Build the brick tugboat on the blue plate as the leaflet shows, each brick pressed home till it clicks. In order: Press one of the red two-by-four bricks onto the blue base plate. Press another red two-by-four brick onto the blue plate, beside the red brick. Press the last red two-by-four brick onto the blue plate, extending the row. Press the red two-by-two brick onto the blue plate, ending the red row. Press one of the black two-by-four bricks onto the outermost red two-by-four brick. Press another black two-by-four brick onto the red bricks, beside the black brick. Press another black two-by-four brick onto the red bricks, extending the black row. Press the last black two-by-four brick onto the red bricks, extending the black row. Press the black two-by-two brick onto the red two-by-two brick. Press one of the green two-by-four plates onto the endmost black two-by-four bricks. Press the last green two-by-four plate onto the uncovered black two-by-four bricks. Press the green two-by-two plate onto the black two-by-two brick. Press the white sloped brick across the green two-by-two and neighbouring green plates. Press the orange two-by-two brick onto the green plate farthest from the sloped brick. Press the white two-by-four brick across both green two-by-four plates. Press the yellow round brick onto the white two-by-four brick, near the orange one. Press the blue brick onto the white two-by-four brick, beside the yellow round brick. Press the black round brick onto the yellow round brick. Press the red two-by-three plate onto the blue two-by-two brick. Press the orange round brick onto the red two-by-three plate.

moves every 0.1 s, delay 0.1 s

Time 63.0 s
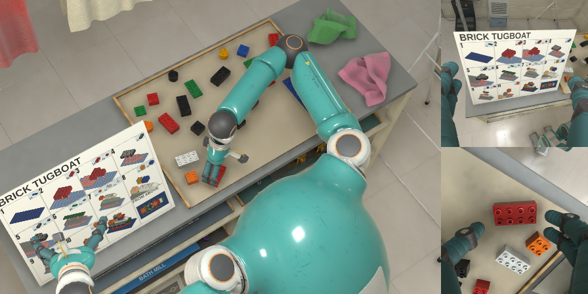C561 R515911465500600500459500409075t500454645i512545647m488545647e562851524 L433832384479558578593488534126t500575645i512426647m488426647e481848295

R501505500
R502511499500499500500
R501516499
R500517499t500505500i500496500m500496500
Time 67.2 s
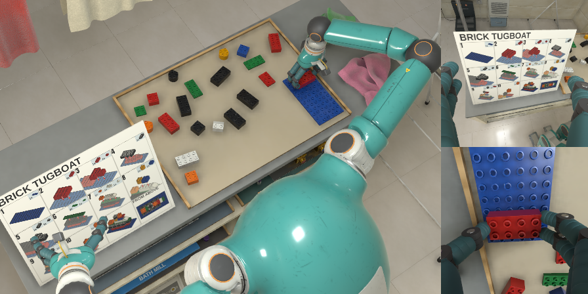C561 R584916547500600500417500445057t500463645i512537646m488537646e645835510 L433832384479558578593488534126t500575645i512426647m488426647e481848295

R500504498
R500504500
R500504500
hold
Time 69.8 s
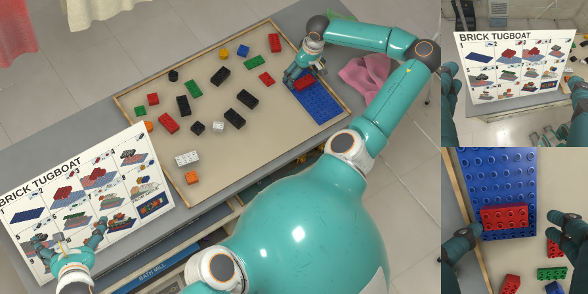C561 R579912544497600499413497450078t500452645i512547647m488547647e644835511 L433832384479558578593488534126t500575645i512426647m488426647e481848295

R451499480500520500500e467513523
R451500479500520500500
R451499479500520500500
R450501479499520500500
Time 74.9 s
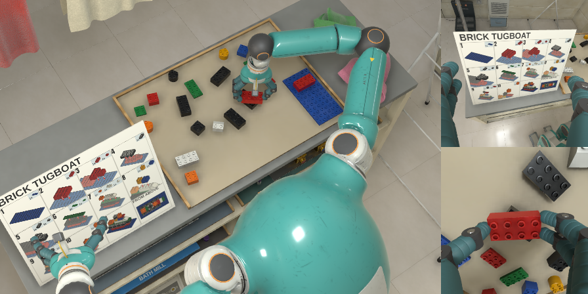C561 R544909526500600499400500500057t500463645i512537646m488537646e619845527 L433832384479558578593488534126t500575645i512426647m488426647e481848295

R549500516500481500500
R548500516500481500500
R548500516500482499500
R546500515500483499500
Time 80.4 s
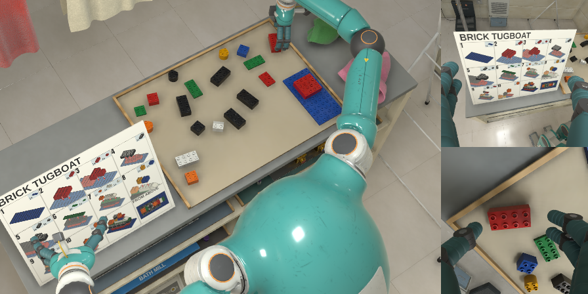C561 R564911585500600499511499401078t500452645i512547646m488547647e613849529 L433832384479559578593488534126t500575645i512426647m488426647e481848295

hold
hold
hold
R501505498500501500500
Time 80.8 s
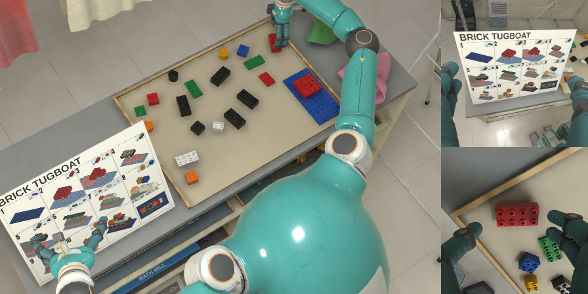C561 R563911587500600500516500401078t500452645i512547646m488547647e611850529 L433832384479558578593488534126t500575645i512426647m488426647e481848295

R502510497500502500500
R502515498
R500517499t500504500i500495500m500496500
R499516499t500512500i500487500m500488500
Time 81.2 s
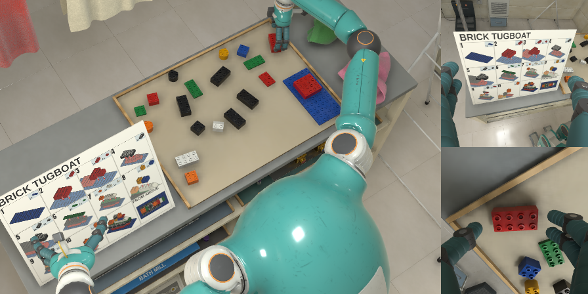C561 R564915586500600500514500401078t500452645i512547646m488547647e612851529 L433832384479558578593488534126t500575645i512426647m488426647e481848295

R499511500m500488500
Rt500511500i500490500m500489500
Rt500506499i500495499m500496499
Rt500517496i500487498m500488498
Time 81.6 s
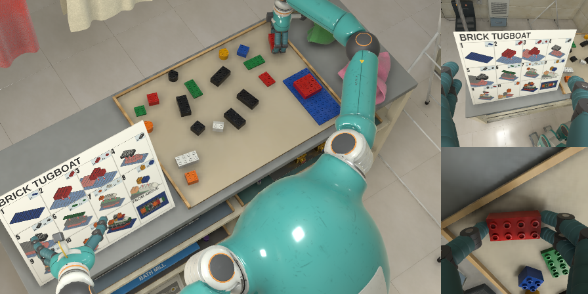C561 R564919586500600500514500401059t500461645i512537646m488538647e612853529 L433832384479558578593488534126t500575645i512426647m488426647e481848295

Rt500528492i500478496m500479496
R501499500t500529492i500478495m500478495
R501489499t500530491i500474494m500475494
R503478496500502500500
R510474483500511500500e522482494
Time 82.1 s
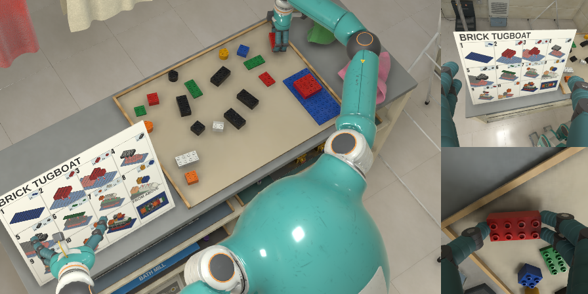C561 R564915585500600500513500401057t500463645i512537646m488537646e613851529 L433832384479558578593488534126t500575645i512426647m488426647e481848295

R518478470500520500500m500476495e536478488
R524486462500525500500
R527495457499527500500
R528500455499528499500
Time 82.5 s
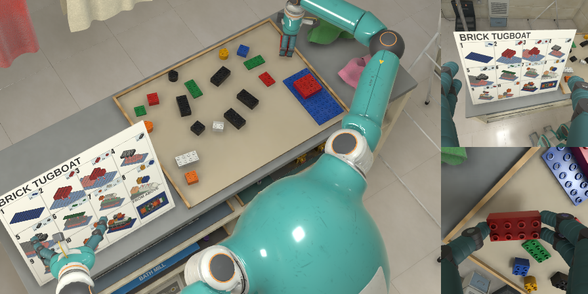C561 R571909572500600501485501401057t500463645i512537646m488537646e625844524 L433832384479558578593488534126t500575645i512426647m488426647e481848295

R528501455499528500500
R527500455499528500500
R527500455498527500500
R526501457498526500500
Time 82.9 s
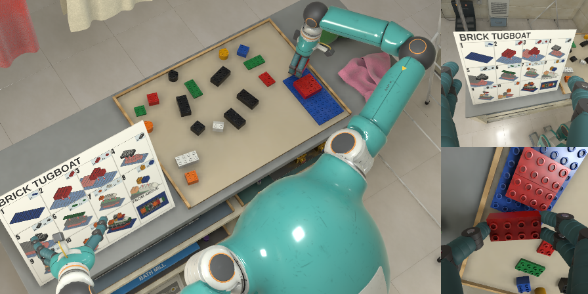C561 R583909550500600501442501418057t500463645i512537646m488537646e645835510 L433832384479558578593488534126t500575645i512426647m488426647e481848295

R525501461499524500500
R521501467499521500500e521489475
R516502473499517500500
R511504482499511500500
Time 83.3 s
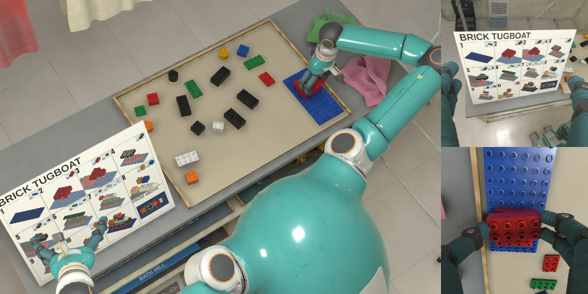C561 R592909535500600501420500440057t500463645i512537646m488537646e654829499 L433832384479558578593488534126t500575645i512426647m488426647e481848295

R507505489499506500500
R503503494500503500500
R501501498
hold
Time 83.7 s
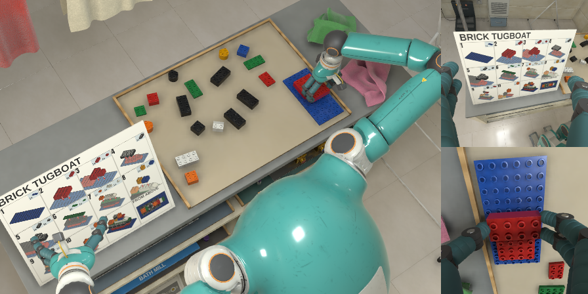C561 R593911532500600500416500445057t500463645i512537646m488537646e655828496 L433832384479558578593488534126t500575645i512426647m488426647e481848295

hold
R500505501499500500500
R500510501
R500514501
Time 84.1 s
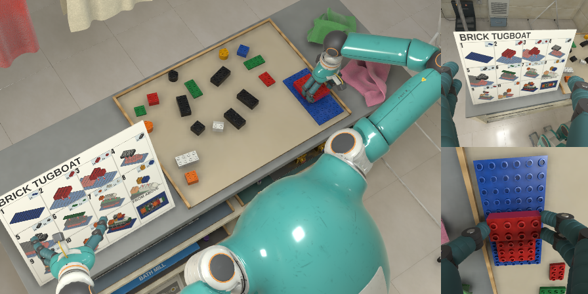C561 R593912532500600500416499445057t500463645i512537646m488537646e655828497 L433832384479558578593488534126t500575645i512426647m488426647e481848295

R500515501
R500511501
R499506500
hold
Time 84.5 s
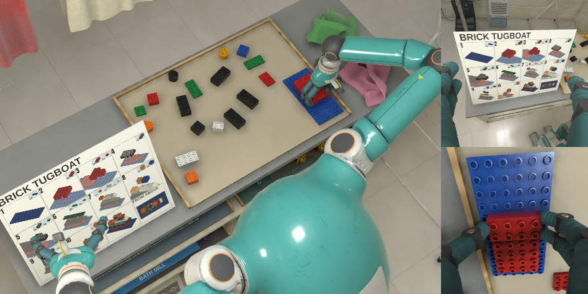C561 R593917532500600499416499445057t500463645i512537646m488537646e654829499 L433832384479558578593488534126t500575645i512426647m488426647e481848295

R500502500
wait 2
R500506500
R500511501499500501500
R500514501
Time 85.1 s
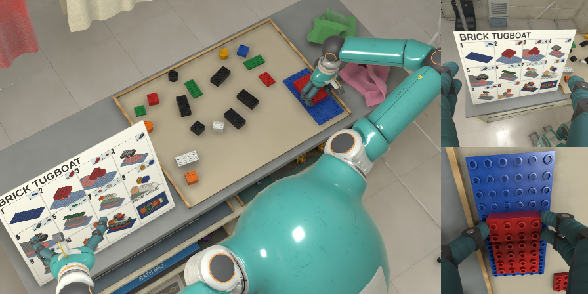C561 R593917532499600500416499445057t500463645i512537646m488537646e653829499 L433832384479558578593488534126t500575645i512426647m488426647e481848295

R501516501499500501500
R501515501
R500515501
R500515501
hold
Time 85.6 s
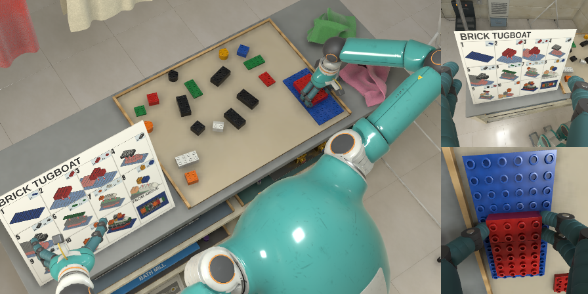C561 R593919532498600500416498445057t500463644i512537645m488537646e653829499 L433832383479558578593488534126t500575645i512426647m488426647e481848295

hold
R501505501t500516498i500487499m500488499
R501497500t500501500i500500501m500500501
R500496500499500500500t500499500i500501500m500501500
R500497500t500498500i500502500m500502500
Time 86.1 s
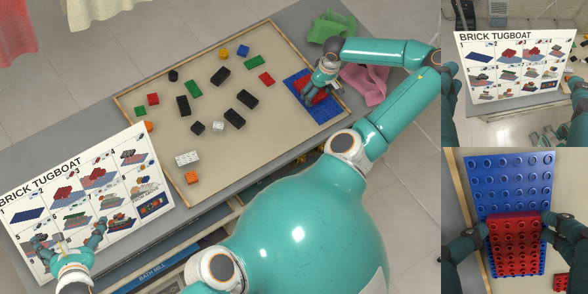C561 R593918532498600499416498445060t500461644i512538646m488538647e654829499 L433832384479559578593488534126t500575645i512426647m488426647e481848295

Rt500497499i500503499m500503499
Rt500497500m500503500
Ri500502500m500502500
R499499500
R495490500500498500500t500499501i500501501m500501500
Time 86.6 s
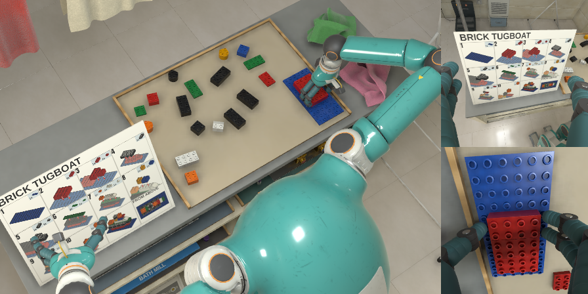C561 R593917532498600498416497445067t500457644i512541646m488542646e654829498 L433832384479558578593488534126t500575645i512426647m488426647e481848295

R488482499500496500500
R473483498500492500500
R457490497500488499500t500505500i500496500m500496500
R448496497500485499500t500507500i500494500m500494500
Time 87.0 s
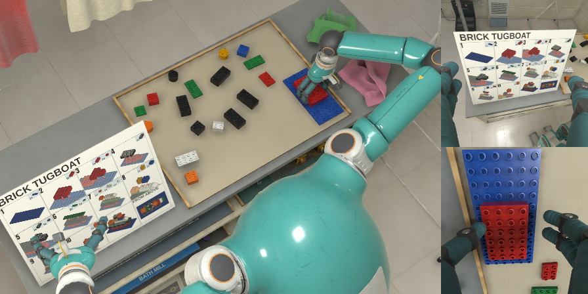C561 R588912532498600499420497440069t500456645i512542647m488542646e652830501 L433832384479558578593488534126t500575645i512426647m488426647e481848295

R446499497500484500500t500508500i500494500m500494500
R445499496500484500500t500502500i500497500m500497500
R445500496500485500500t500505500i500495500m500495500
R446500496501485500500i500495500m500495500e452518526
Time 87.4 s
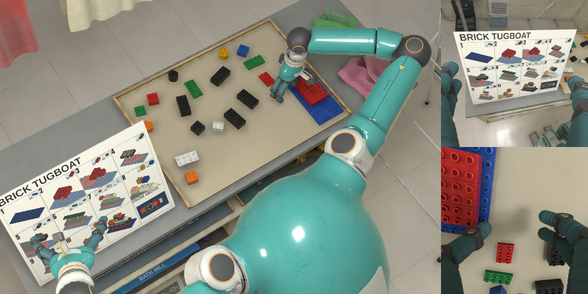C561 R565910532499600498436498423056t500464645i512537647m488537646e637839517 L433832384479559578593488534126t500575645i512426647m488426647e481848295

R446500496501484500500t500506499i500495499e451513521
R445500496500484500500t500517496i500487497m500487497
R446500496500484500500t500504500i500497500m500497500
R445501496500484501500t500496502i500502501m500502501
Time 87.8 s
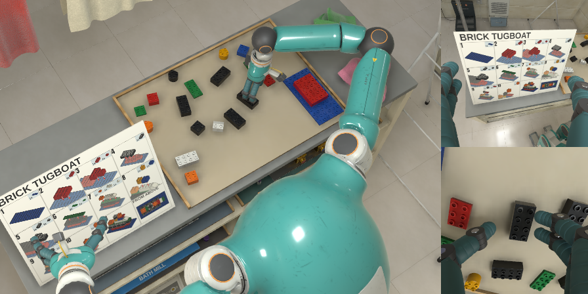C561 R541910531500600498455499411041t500472644i512529646m488530646e616846528 L433832384479559578593488534126t500575645i512426647m488426647e481848295

R445500496501484501500
R446500496501484500500
R446500496501484500500t500498500m500501500
R446501496500485501500
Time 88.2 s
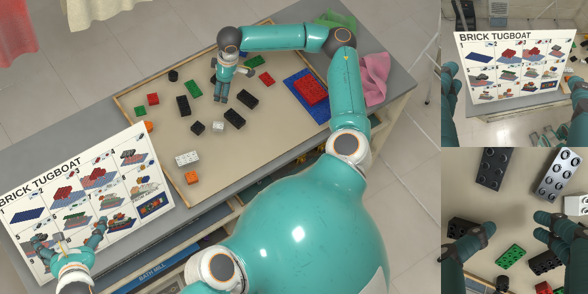C561 R518910531501600499478499403045t500469646i512531646m488531647e592851531 L433832384479559578593488534126t500575645i512426647m488426647e481848295

R446500496500485501500e447501487
R446500497501484501500
R446500497501484501500
R449502496501485501500
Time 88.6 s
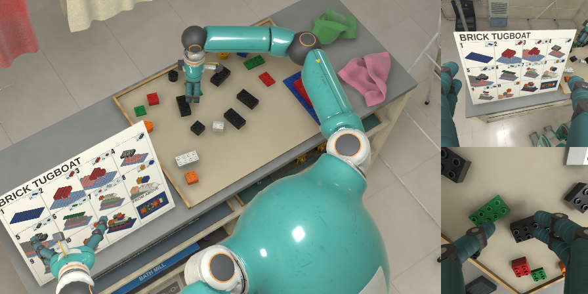C561 R491910530501600499504499400047t500468646i512531646m488531647e562853524 L433832384479559578593488534126t500575645i512426647m488426647e481848295

R453501496501486501500
R460501498501488501500
R468501498501491501500
R478502499501494501500
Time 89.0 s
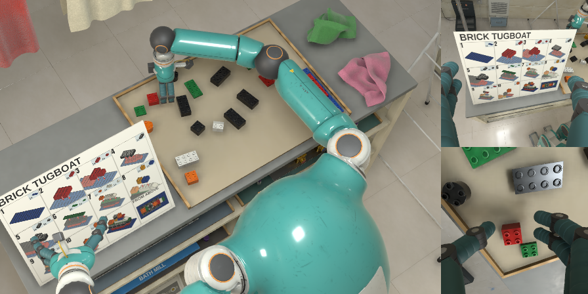C561 R474911530501600499522499402047t500468646i512531646m488531647e547854515 L433832384479559578593488534126t500575645i512426647m488426647e481848295

R485502500501496501500
R493502500
R498501500
hold
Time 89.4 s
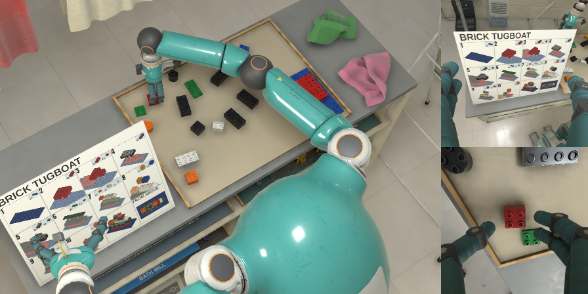C561 R467911529500600500528500404047t500468646i512531646m488531647e538854508 L433832384479559578593488534126t500575645i512426647m488426647e481848295

hold
R500505500
R500510500
R500515499
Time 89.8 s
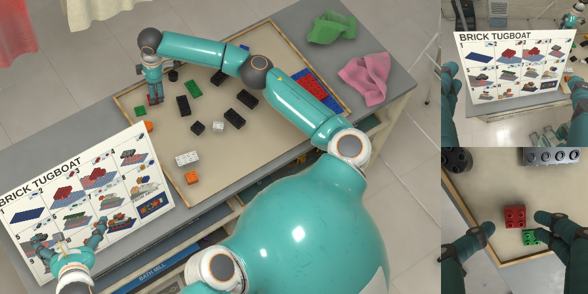C561 R467912530500600500528500404047t500468646i512531646m488531647e539855508 L433832384479558578593488534126t500575645i512426647m488426647e481848295

R500517500500499500500t500504500i500496500m500496500
R500514500t500512500i500488500m500488500
R500510500500500500500t500512500i500488500m500488500
R500505500i500492500m500492500
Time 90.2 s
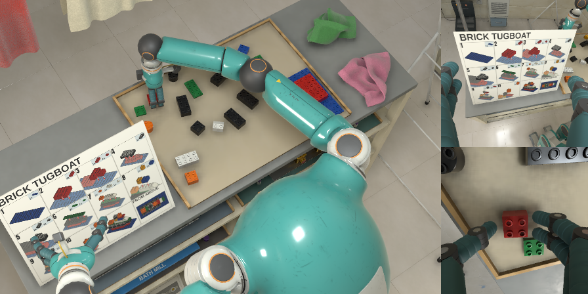C561 R467918529500600500529500404038t500472646i512527647m488527647e539858508 L433832384479558578593488534126t500575645i512426647m488426647e481848295

Rt500508497i500495498m500494498
Rt500518492i500487495m500486495
Rt500527486i500479491m500479491
hold
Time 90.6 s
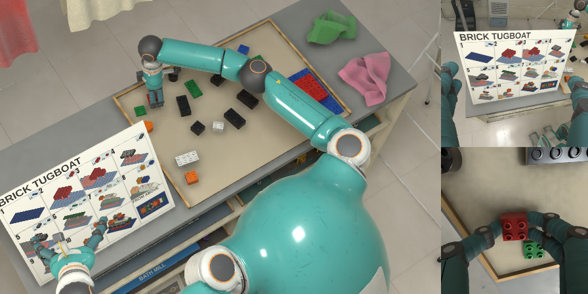C561 R467919529500600500529500404027t500478645i512522646m488522647e539859508 L433832384479558578593488534126t500575645i512426647m488426647e481848295

Rt500527488i500478492m500478492
R501494500t500526488
R503484500
R511476500500503500500
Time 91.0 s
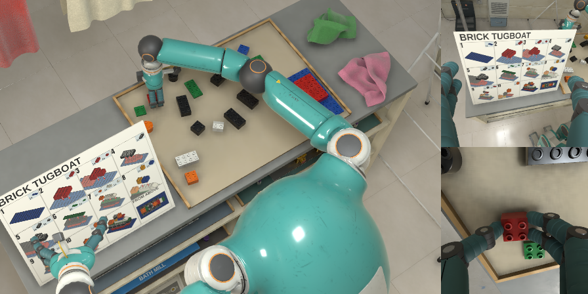C561 R467919529500600500529500404025t500479644i512522646m488522646e539859508 L433832384479558578593488534126t500575645i512426647m488426647e481848295

R527476501500508500500e532485529
R541482501500512500500e546487537
R549491501499514500500
R552497500499515499500
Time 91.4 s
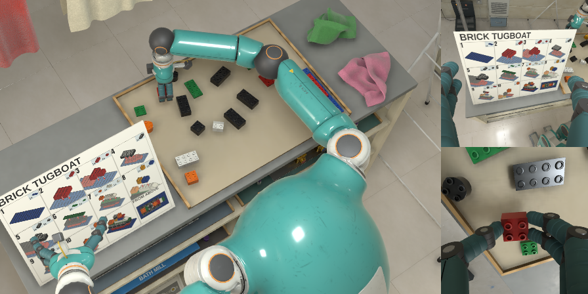C561 R478910529500600501519501402025t500479644i512522646m488522646e552853518 L433832384479558578593488534126t500575645i512426647m488426647e481848295

R554500501499516499500
R554500501499516499500
R554500501499515499500
R554500500499515499500e551492510
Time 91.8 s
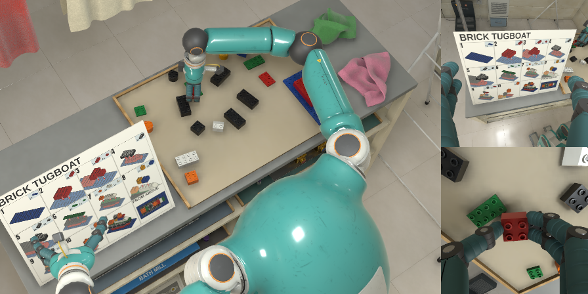C561 R500909528500600501496500400025t500479644i512522646m488522646e575852528 L433832384479558578593488534126t500575645i512426647m488426647e481848295

R554501500500515499500
R553500501500515500500
R554502501499515500500
R553500501499515500500
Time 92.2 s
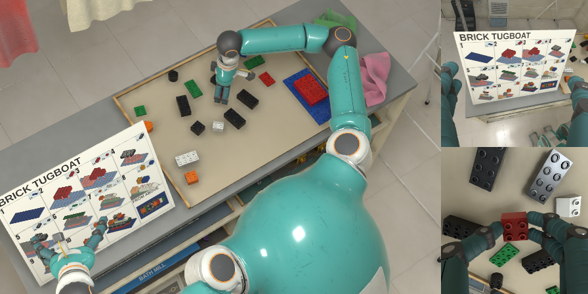C561 R526909527500600501471501404025t500479644i512522646m488522646e604848530 L433832384479558578593488534126t500575645i512426647m488426647e482848295

R553500500499515499500
R553500501500515499500
R553500501500515499500
R553500501499515500500
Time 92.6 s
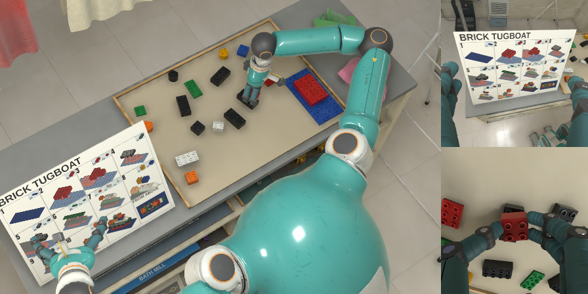C561 R546909527500600500453500412025t500479644i512522646m488522646e621844526 L433832384479558578593488534126t500575645i512426647m488426647e481848295

R554500500499515500500
R553500500500515499500m500477491
R553500501500515499500
R551501501500514500500e538481461
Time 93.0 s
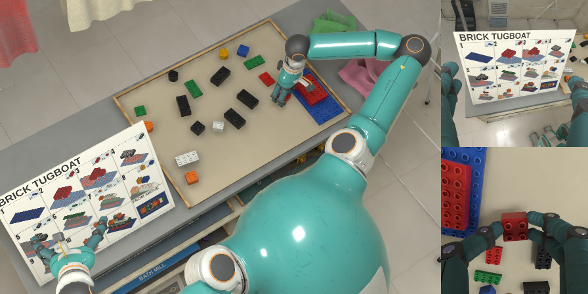C561 R569909526500600500434500425025t500479644i512522646m488522646e641836513 L433832384479558578593488534126t500575645i512426647m488426647e481848295

R549500501500513500500
R543500500499512500500
R535501500499510499500
R526503500500507499500
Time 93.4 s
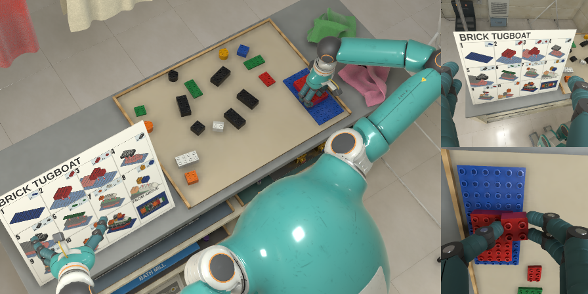C561 R590909525499600500421500439025t500479644i512522646m488522646e655828496 L433832384479558578593488534126t500575645i512426647m488426647e481848295

R517505501500505499500
R509505501
hold
hold
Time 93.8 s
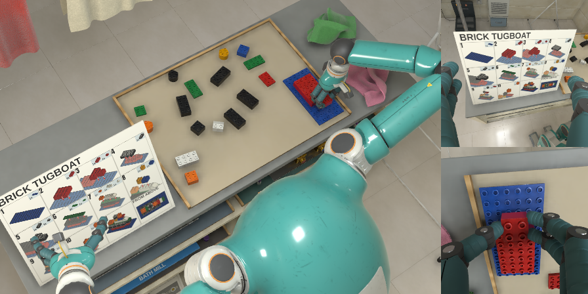C561 R598911525500600500416500446025t500479644i512522646m488522646e658825490 L433832384479558578593488534126t500575645i512426647m488426647e481848295

hold
R500502501500500501500
R500504502
R500508502500500501500
R499512501
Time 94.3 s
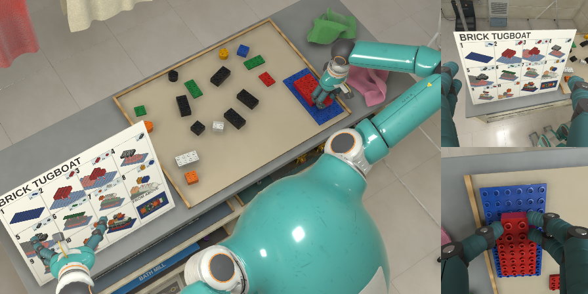C561 R598912525499600500416499446025t500479644i512522646m488522646e658825490 L433832384479558578593488534126t500575645i512426647m488426647e481848295

R499511500
R499509501
R500507501
R500505501
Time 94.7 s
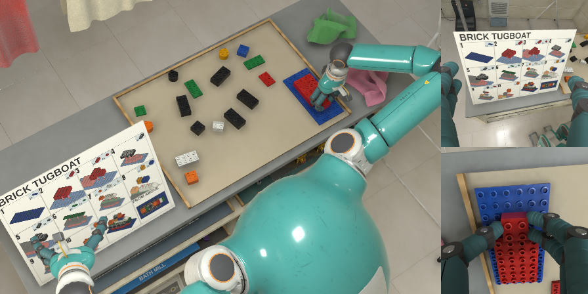C561 R598916525499600500416499446025t500479644i512522646m488522646e657826492 L433832384479558578593488534126t500575645i512426647m488426647e481848295

hold
hold
hold
R500505500499500501500
R500508501498500502500
